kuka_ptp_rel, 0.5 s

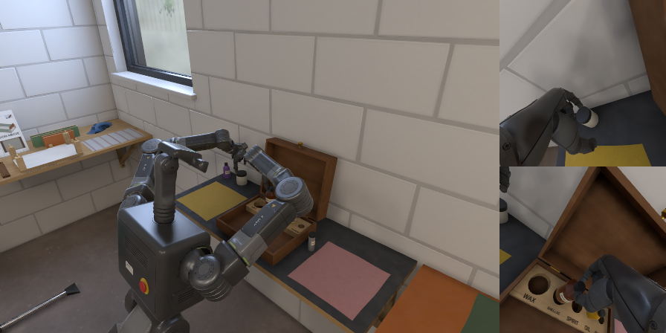R joints 127 10 -98 83 79 -78 75, 586 39 153, 0 0 -100, 100 1 0, 8, tips 15 30 124, 15 62 125, 6 45 62, -10 42 56, -22 41 51. L joints 126 48 -104 87 71 -72 60, 652 309 142, 7 1 -100, -95 -31 -7, 45, tips 15 -6 124, 15 -88 125, 7 -44 74, -10 -41 66, -22 -39 59. Torso joints 159. Base. Camera -272 -759 861, 60 65 -46, 72 -69 -3

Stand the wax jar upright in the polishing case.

R: PTP_REL {A1 -1.27, A2 0.07, A3 -0.62, A4 0.77, A5 -1.28, A6 0.73, A7 1.07}
R: GRIP(0.0)
L: PTP_REL {A1 -3.09, A2 -4.37, A3 -2.28, A4 -12.39, A5 -4.82, A6 1.20, A7 3.64}
L: GRIP(44.6)
SET_torso({t1 1.6})
